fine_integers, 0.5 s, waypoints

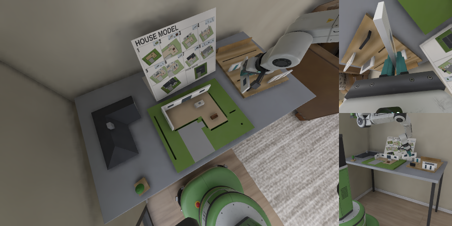R 655 -351 895, 34 -28 -90, 64 77 0, 11. Base. Head -29 69. Camera 492 168 1348, 32 -17 -93, -48 -88 0
65546,-35097,89500,9221,25470,-2110,1143,0,0,0,-4978,11986

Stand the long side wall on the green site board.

60734,-20454,89015,1235,26886,-321,34,6,21,-2,-4994,11972
